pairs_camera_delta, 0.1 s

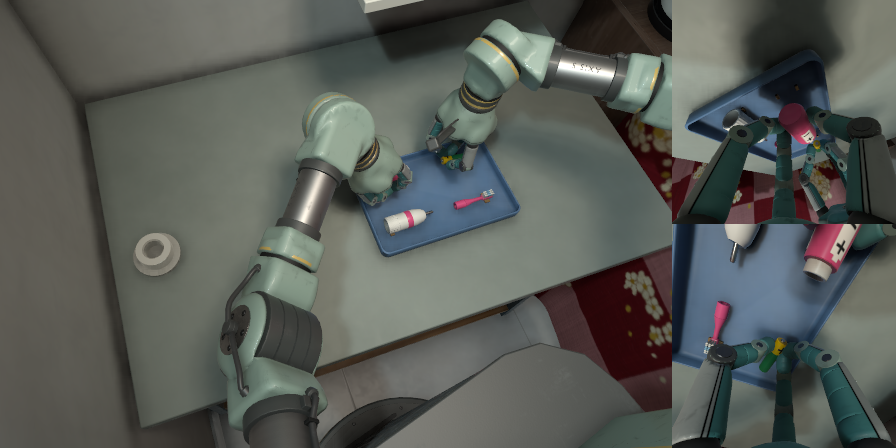R 197 -124 895, -10 42 90, -27 -88 39, 6, tips 0 -20 146, 5 4 145, -6 3 145. L 91 -65 858, 38 24 89, -39 -84 39, 16, tips 0 36 146, 6 -3 145, -5 -3 146. Camera 1616, 4 -42 -91

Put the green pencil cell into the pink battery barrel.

R: position x=-10 y=-11 z=-25 rotation rx=-1.6 ry=-2.3 rz=+10.9 grip=-1 thumb thumb_x=+0 thumb_y=+15 thumb_z=-7 index index_x=-16 index_y=-10 index_z=-12 middle middle_x=+17 middle_y=-10 middle_z=-12 | L: position x=+4 y=-7 z=-20 rotation rx=+1.1 ry=+3.9 rz=-8.4 grip=+1 thumb thumb_x=+0 thumb_y=-17 thumb_z=-5 index index_x=-19 index_y=+10 index_z=-13 middle middle_x=+19 middle_y=+11 middle_z=-14
